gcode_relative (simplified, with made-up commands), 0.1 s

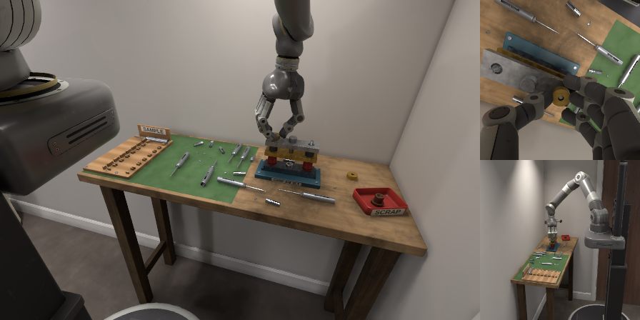R 481 -348 968, -1 5 -100, -27 96 5, 24, tips 0 -23 174, 30 13 175, 0 25 178, -30 14 175. Base. Camera -189 -354 1254, 85 14 -51, 18 -98 2

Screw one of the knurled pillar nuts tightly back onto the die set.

G91 G1 X0.0 Y0.0 Z0.0 A0.0 B0.0 C0.0 S8.9
M100 (thumb) 0.0 1.1 1.2
M100 (ring) 0.0 -1.3 -0.2
